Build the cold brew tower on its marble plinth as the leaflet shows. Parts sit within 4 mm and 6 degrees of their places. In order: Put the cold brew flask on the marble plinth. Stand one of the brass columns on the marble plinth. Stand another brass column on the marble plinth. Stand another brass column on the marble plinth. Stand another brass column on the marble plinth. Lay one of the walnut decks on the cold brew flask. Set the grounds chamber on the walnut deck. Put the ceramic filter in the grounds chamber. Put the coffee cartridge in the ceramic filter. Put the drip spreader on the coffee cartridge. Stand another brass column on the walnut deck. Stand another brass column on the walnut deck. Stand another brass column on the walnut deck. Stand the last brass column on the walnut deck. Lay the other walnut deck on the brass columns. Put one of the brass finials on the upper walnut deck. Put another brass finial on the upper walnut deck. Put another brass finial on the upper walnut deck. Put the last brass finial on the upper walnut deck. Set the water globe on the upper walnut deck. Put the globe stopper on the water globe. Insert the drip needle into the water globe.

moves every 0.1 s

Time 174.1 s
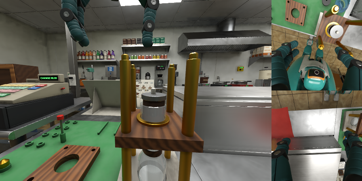C507 R582480290500600500400500508126t500425646i512574647m488574647e624449234 L487485293500600501599500515098t500558646i512443648m488443648e414435281 E505507

L478515511500504500500t500527493i500474493m500474493
L477519511500504500500t500522491i500478491m500478491
L477521511500504500500t500514493m500485492
L479522510500503500500t500507496
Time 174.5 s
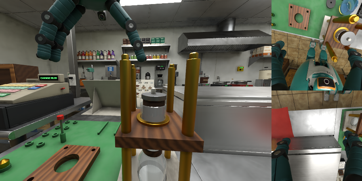C507 R582480290500600500400500508126t500425646i512574647m488574647e624449234 L477492298500600500600500509126t500585639i512416640m488416640e405440280 E505507

L480523510500503500500
L480524510500503500500
L481525509500503500500
L482525509500503500500
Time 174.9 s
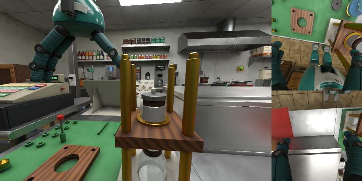C507 R582480290500600500400500508126t500425646i512574647m488574647e624449234 L468503302500600500600500505126t500588638i512413639m488413638e397447279 E505507

L483526508500503500500
L484527508500503500500e488510496
L484527508
L484527508500502500500
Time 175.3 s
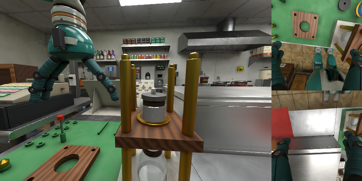C507 R582480290500600500400500508126t500425646i512574647m488574647e624449234 L461515305500600500600500501126t500588638i512413639m488413638e392452278 E505507

L485528507500503500500
L486528507500503500500
L487528506501502500500
L487529506501502500500
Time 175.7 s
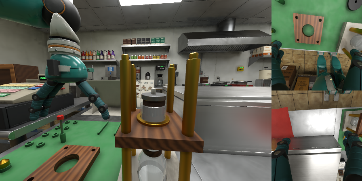C507 R582480290500600500400500508126t500425646i512574647m488574647e624449234 L455527308500600500600500497126t500588638i512413639m488413638e388459277 E505507

L488529506500502500500
L488530506500502500500
L489530506
L490530505500501500500e497511500
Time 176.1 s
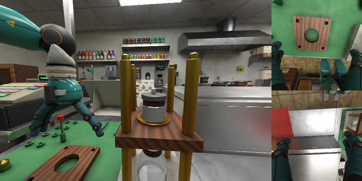C507 R582480290500600500400500508126t500425646i512574647m488574647e624449234 L449541311500600500600500494126t500588638i512413639m488413638e385465277 E505507

L491529504500502500500
L492528504
L494524503
L496519502
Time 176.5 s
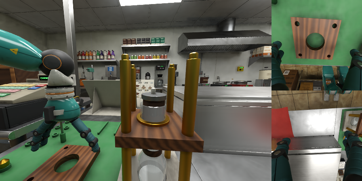C507 R582480290500600500400500508126t500425646i512574647m488574647e624449234 L446553312500600500600500492126t500588638i512413639m488413638e385470277 E505507

L497513501
L499508500
L500504500500501500500
hold
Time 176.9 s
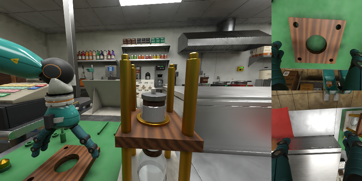C507 R582480290500600500400500508126t500425646i512574647m488574647e624449234 L445557312500600500600500491126t500588638i512413639m488413638e385472277 E505507

hold
L500503500
L499507500
L499513500501500501500
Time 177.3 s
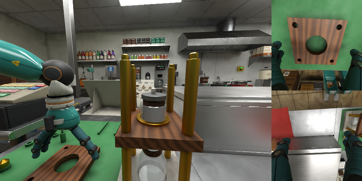C507 R582480290500600500400500508126t500425646i512574647m488574647e624449234 L445558312500600499600500491126t500588638i512413639m488413638e385473278 E505507

L500516500t500494504i500505503m500503502
L500514500500500501500t500486508i500513508m500511507
L500510500t500486507
Lt500488504i500512505m500510506
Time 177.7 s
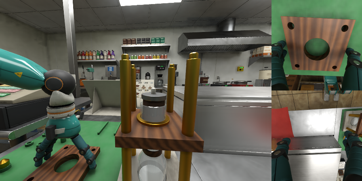C507 R582480290500600500400500508126t500425646i512574647m488574647e624449234 L445564312499600500600501491126t500577644i512422645m488421643e386476279 E505507

Lt500495501i500506502m500510503
Lt500501500i500505502m500502501
Lt500489504i500514505m500509503
Lt500475507i500522506m500517505
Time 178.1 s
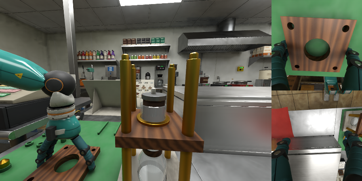C507 R582480290500600500400500508126t500425646i512574647m488574647e624449234 L445564312499600500600501491126t500576644i512426646m488426646e386477279 E505507

Lt500471507i500524506m500519505
Lt500465508i500531505m500526507
hold
Lm500525506
Li500529505
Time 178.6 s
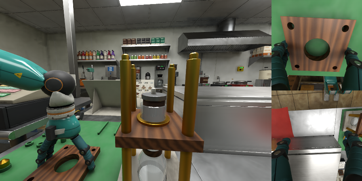C507 R582480290500600500400500508126t500425646i512574647m488574647e624449234 L445564312499600500600501491126t500575645i512427646m488427646e386476278 E505507

hold
L500500500
L500495500
L500486500
L501472501
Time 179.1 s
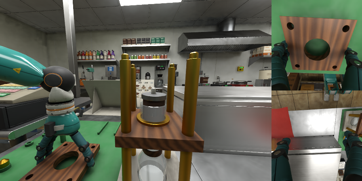C507 R582480290500600500400500508126t500425646i512574647m488574647e624449234 L445560312499600500600501491126t500576645i512427646m488427646e385475278 E505507

L501460500e497477495
L500453500e496473493
L500449500e496474493
L500448500e497477493
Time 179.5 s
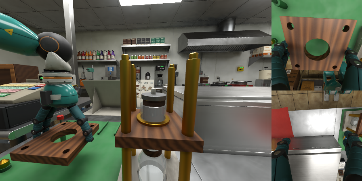C507 R582480290500600500400500508126t500425646i512574647m488574647e624449234 L445539313499600500600501491126t500576645i512427646m488427646e384464275 E505507

L500449500e498478493
L502451500
L504456499m500523506
L509454499
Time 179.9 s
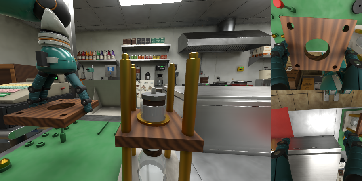C507 R582480290500600500400500508126t500425646i512574647m488574647e624449234 L446518312499600500600501491126t500576645i512427646m488427646e384456273 E505507

L515453498
L521454496
L525455495e520479507
L530458495e524478508
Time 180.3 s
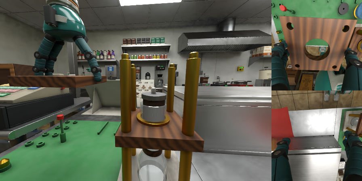C507 R582480290500600500400500508126t500425646i512574647m488574647e624449234 L456498311499600500600501491126t500575645i512427646m488427646e390448275 E505507

L534462494
L539468493
L543472493
L546478492
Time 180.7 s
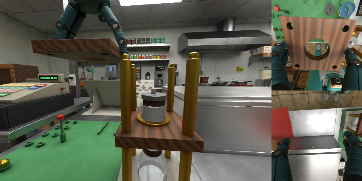C507 R582480290500600500400500508126t500425646i512574647m488574647e624449234 L474484308499600500600501491126t500575645i512427646m488427646e404440280 E505507

L548485491500500499500
L549492491e541489508
L550497492
L547502492i500530505
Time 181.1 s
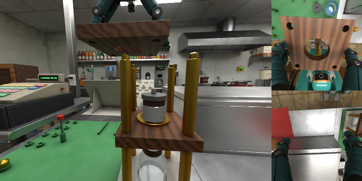C507 R582480290500600500400500508126t500425646i512574647m488574647e624449234 L495482304499600500600501491126t500575645i512427646m488427646e423436284 E505507

L541506492500499499500
L528508495
L516507497
L506504499
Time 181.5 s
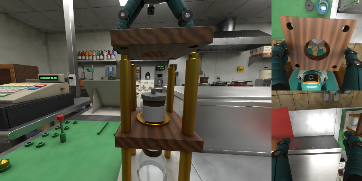C507 R582480290500600500400500508126t500425646i512574647m488574647e624449234 L506485302500600500600500492126t500575645i512427645m488427646e434436286 E505507

L501501500m500522505
hold
hold
L500500500
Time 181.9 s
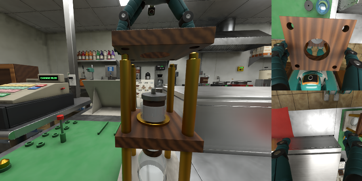C507 R582480290500600500400500508126t500425646i512574647m488574647e624449234 L506485302500600500600500492126t500575645i512427645m488427646e434437286 E505507

L500502501498500500500
L500504501
L500506500498501500500
L500506500
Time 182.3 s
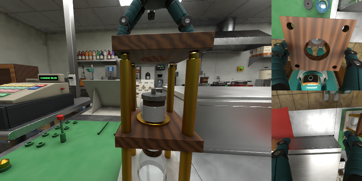C507 R582480290500600500400500508126t500425646i512574647m488574647e624449234 L506487302500600497600500491126t500575645i512427645m488427646e434438287 E505507

L500505500499500500500
L500504500
L500505500i500531505
L500505500
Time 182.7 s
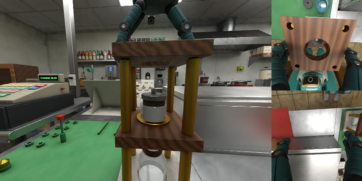C507 R582480290500600500400500508126t500425646i512574647m488574647e624449234 L506490302500600496600500491126t500575645i512427645m488427646e434439287 E505507

L500503500
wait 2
L500501500t500479506i500519505m500513504
Lt500497501i500503501m500502501
Lt500501500i500499500m500499500
Lt500502499i500498500m500498500
Lt500503499i500497500m500497499
Lt500505497i500493497m500495497
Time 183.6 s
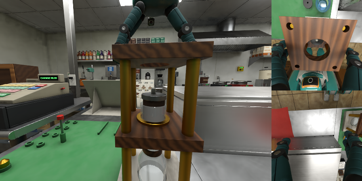C507 R582480290500600500400500508126t500425646i512574647m488574647e624449234 L506490302500600496600500491126t500580643i512423645m488423645e434440287 E505507

Lt500508495i500492496m500493496
Lt500504497i500494497
Li500498498m500497498
hold
hold
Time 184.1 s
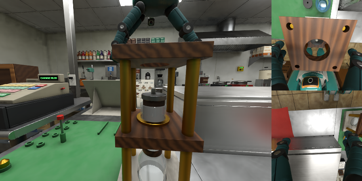C507 R582480290500600500400500508126t500425646i512574647m488574647e624449234 L506490302500600496600500491126t500585640i512417641m488417641e434440287 E505507

hold
L500498500
L500494500
L499487500t500492505i500504503m500506504
L499478500t500486506i500509506m500511506
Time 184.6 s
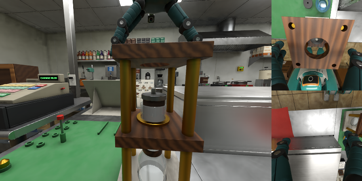C507 R582480290500600500400500508126t500425646i512574647m488574647e624449234 L506488302500600496600500491126t500583641i512418641m488418642e434439287 E505507

L495474500500501500500i500509506m500511505
L485478500500505500500t500491502i500511504m500512503
L473486502500508500500t500497500i500512501m500512500
L462494504500510500500t500498500i500512500m500512500e467499495
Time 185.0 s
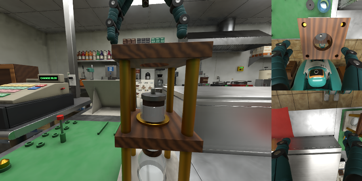C507 R582480290500600500400500508126t500425646i512574647m488574647e624449234 L500478303500600497599499485120t500570646i512431647m488434647e429436285 E505507

L455501504500512500500t500497500i500511500m500511500
L453506503500513500500t500491500i500511500m500512500
L454510504500513501500t500490500i500511500m500512500
L456512504501513501500t500491500i500511500m500511500
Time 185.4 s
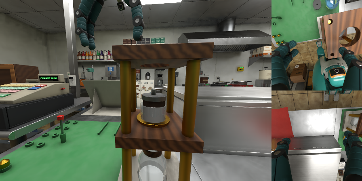C507 R582481290500600500400500508126t500425646i512574647m488574647e624449234 L480481304499600497594500467098t500562646i512445647m488448647e412439282 E505507

L457514503501512500500t500492500i500511500m500512500
L456516503500512500500t500492500i500511500m500512500
L457518504500512500500t500491500i500511500m500512500e464512485
L458520504500512500500t500491500i500512500m500512500e467511483
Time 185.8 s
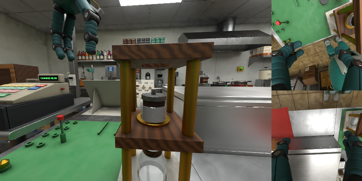C507 R582480290500600500400500508126t500425646i512574647m488574647e624449234 L461487306500600498586500450075t500552646i512458647m488462647e395445277 E505507

L459522503500512500500t500490500i500512500m500512500
L461522503501511500500t500490500i500512500m500505500
L461526503500511500500t500491500i500505500m500505500
L462527503500511500500t500489500i500505500
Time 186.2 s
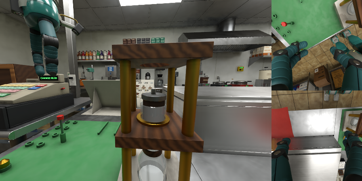C507 R582480290500600500400500508126t500425646i512574647m488574647e624449234 L443498307499600499576500435052t500540646i512471647m488471647e381451268 E505507

L463527504500510500500t500488500
L464529503501510500500t500498499i500503499m500503499
L465531503501510500500t500491498i500509498m500508498
L467532503500509500500t500497500i500502500m500501500
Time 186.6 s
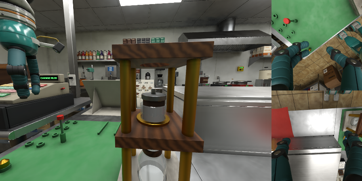C507 R582480290500600500400500508126t500425646i512574647m488574647e624449234 L427511308500600499565500424039t500532645i512475646m488476646e372457259 E505507

L468533503500509500500t500490498i500505499m500505499e487506482
L470535503501508500500t500500501i500497501m500497501e489506484
L472536502501508500500t500500501e490507486
L473538502500508500500t500502501m500496501e492507489
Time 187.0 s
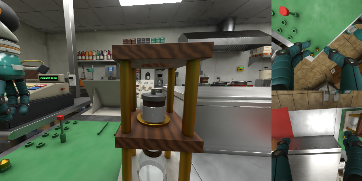C507 R582480290500600500400500508126t500425646i512574647m488574647e624449234 L413526309500600499555500416034t500527645i512476646m488476646e367460252 E505507

L474538503501507500500i500498500
L476539502501506500500
L479541501500505500500
L484536502500505500500
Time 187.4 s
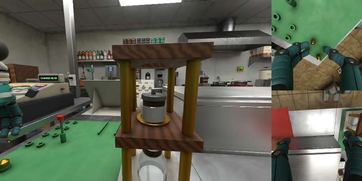C507 R582480290500600500400500508126t500425646i512574647m488574647e624449234 L403544310500600500546500411036t500527646i512474647m488474647e364464250 E505507

L489530501
L493521500501502500500
L497512500
L499505500
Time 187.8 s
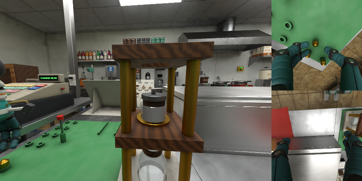C507 R582480290500600500400500508126t500425646i512574647m488574647e624449234 L399553310500600500543500410036t500527646i512474647m488474647e364467250 E505507

hold
hold
L500503500
L500508500
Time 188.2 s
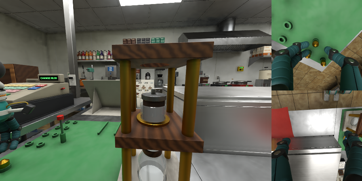C507 R582480290500600500400500508126t500425646i512574647m488574647e624449234 L399554310500600500543500410036t500527646i512474647m488474647e364468251 E505507

L500514500
L500517500t500495500i500504500m500505500
L500515499t500488500i500512500m500512500
L501510500t500488500m500512500
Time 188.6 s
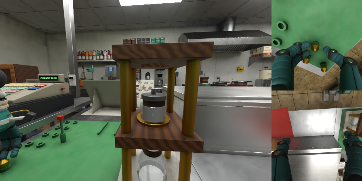C507 R582480290500600500400500508126t500425646i512574647m488574647e624449234 L399561310500600500543500410027t500522646i512478647m488478647e365471252 E505507

L501505500t500495500i500505500m500504500
Lt500492497i500506498m500507498
Lt500485493i500511495m500512495
Lt500483492i500513495m500514494
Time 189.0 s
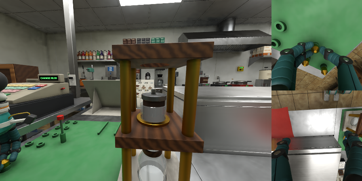C507 R582480290500600500400500508126t500425646i512574647m488574647e624449234 L399562310500600500543500410011t500513644i512485646m488486646e365471253 E505507

Li500513495m500514494
Lt500485493
hold
hold
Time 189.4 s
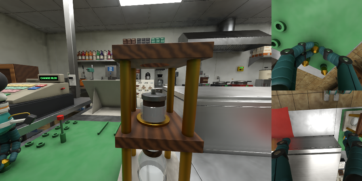C507 R582480290500600500400500508126t500425646i512574647m488574647e624449234 L399562310500600500543500410009t500512644i512486645m488486646e365471253 E505507

L500492500
L501483500
L506471500500499500500
L512462500
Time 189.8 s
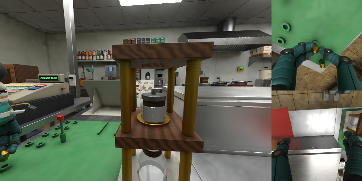C507 R582480290500600500400500508126t500425646i512574647m488574647e624449234 L401553310500600501544500410009t500512644i512486645m488486646e364469251 E505507

L521457500500497500500
L530457500499496500500
L536458501499496500500e509488513
L538460502500496500500
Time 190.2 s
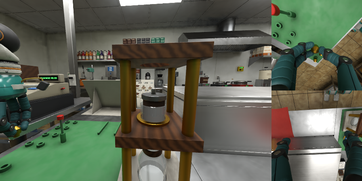C507 R582480290500600500400500508126t500425646i512574647m488574647e624449234 L415534310500600500548500413009t500512644i512486645m488486646e367463254 E505507

L539461501500495500500
L539462501500495500500
L540463500500495500500
L542464501499495500500
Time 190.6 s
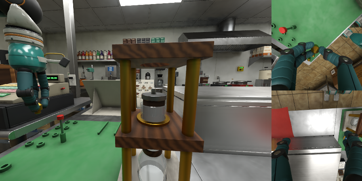C507 R582480290500600500400500508126t500425646i512574647m488574647e624449234 L432517311500600501555501417009t500512644i512486645m488486646e373459262 E505507

L542465501499495499500
L542466501500495499500e528485524
L543466501500495500500
L544467501500494500500
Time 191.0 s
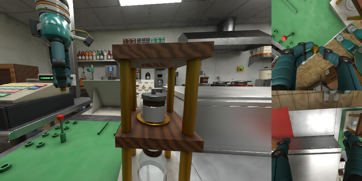C507 R582480290500600500400500508126t500425646i512574647m488574647e624449234 L451502312500600500562500421009t500512644i512486645m488486646e385454273 E505507

L545469501500494500500
L545469501500495500500
L546470501500495500500
L546472501501494500500e542481513
